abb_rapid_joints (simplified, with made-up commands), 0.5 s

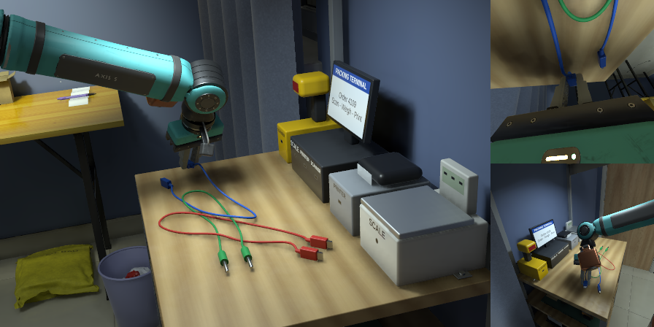R joints -8 8 105 33 75 -108, 673 201 864, -15 51 -85, -96 -26 1, 17. Camera 500 -1044 1338, 22 90 -37, 96 -27 -9
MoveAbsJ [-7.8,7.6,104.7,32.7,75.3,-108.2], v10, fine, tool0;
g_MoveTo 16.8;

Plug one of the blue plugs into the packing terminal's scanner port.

MoveAbsJ [-2.3,3.2,105.7,33.2,61.4,-79.1], v200, fine, tool0;
g_MoveTo 8.5;
